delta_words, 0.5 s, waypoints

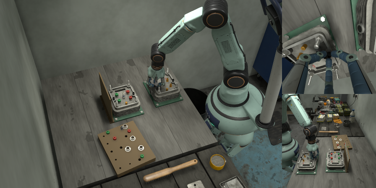R 84 1196 1210, -2 99 15, -84 -10 53, 14, tips 0 -16 147, 14 7 146, -13 7 147. Base. Camera 1287, 0 73 69, 100 -1 0

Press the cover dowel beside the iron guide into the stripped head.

R up 14 tipnear 6 tipright 1 open 2t500500500i501501500m499501500 B500500500
